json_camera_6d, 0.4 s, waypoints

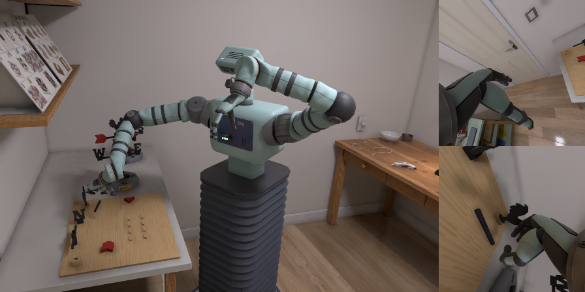R -544 216 1528, -8 57 82, -100 0 -9, 12, tips 14 21 90, 14 56 92, 5 36 62. L 14 -43 1013, -4 94 35, 63 -25 74, 81, tips 13 10 103, 18 -89 104, 3 -90 105. Base. Camera 807, 4 -94 -34
{"right": {"position": [-0.544, 0.216, 1.528], "rotation": [0.049, 0.820, -0.571, -0.996, -0.005, -0.093], "gripper": 0.012, "thumb": [0.014, 0.021, 0.090], "index": [0.014, 0.056, 0.092], "middle": [0.005, 0.036, 0.062]}, "left": {"position": [0.014, -0.043, 1.013], "rotation": [-0.779, -0.244, 0.577, 0.625, -0.249, 0.740], "gripper": 0.081, "thumb": [0.013, 0.010, 0.103], "index": [0.018, -0.089, 0.104], "middle": [0.003, -0.090, 0.105]}, "base": [0.000, 0.000, 0.000]}

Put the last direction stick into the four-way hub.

{"right": {"position": [-0.544, 0.230, 1.535], "rotation": [0.053, 0.820, -0.570, -0.996, 0.000, -0.093], "gripper": 0.008, "thumb": [0.014, 0.024, 0.090], "index": [0.014, 0.054, 0.091], "middle": [0.005, 0.037, 0.063]}, "left": {"position": [0.014, -0.044, 1.014], "rotation": [-0.779, -0.244, 0.577, 0.625, -0.245, 0.741], "gripper": 0.081, "thumb": [0.013, 0.010, 0.103], "index": [0.018, -0.089, 0.104], "middle": [0.003, -0.090, 0.105]}, "base": [0.000, 0.000, 0.000]}
